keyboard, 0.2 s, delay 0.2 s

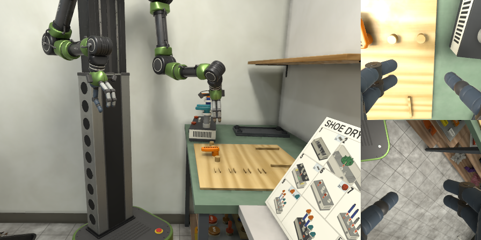R -300 158 1003, 29 93 -24, 72 -37 -59, 60, tips 0 -39 145, 12 38 146, -12 38 146. L 183 239 1217, 9 100 0, 12 -1 99, 62, tips 0 40 145, 12 -39 146, -12 -39 147. Base. Camera 396, 0 21 98, 100 -1 0

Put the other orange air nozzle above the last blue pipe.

L> a8 f18 s42 q2 l1
